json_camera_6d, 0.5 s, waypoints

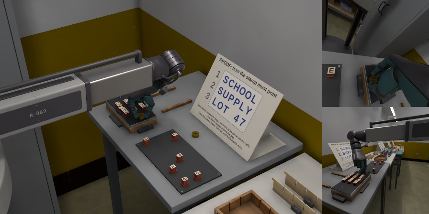R -69 25 1583, 4 82 56, -99 -6 16, 18, tips 16 31 122, 23 63 123, 6 65 122, -8 28 65, -17 31 57. Base. Camera 963, -4 -83 -56
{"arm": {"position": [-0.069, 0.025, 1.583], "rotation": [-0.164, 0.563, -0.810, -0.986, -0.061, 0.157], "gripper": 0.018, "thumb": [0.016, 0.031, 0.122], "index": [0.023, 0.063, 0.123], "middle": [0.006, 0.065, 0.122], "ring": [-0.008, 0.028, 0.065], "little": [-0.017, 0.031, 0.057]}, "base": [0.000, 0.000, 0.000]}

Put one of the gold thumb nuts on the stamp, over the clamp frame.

{"arm": {"position": [-0.072, 0.025, 1.584], "rotation": [-0.975, 0.152, -0.160, -0.217, -0.542, 0.812], "gripper": 0.003, "thumb": [0.017, 0.046, 0.117], "index": [0.022, 0.055, 0.121], "middle": [0.006, 0.057, 0.120], "ring": [-0.008, 0.029, 0.064], "little": [-0.016, 0.031, 0.057]}, "base": [0.000, 0.000, 0.000]}
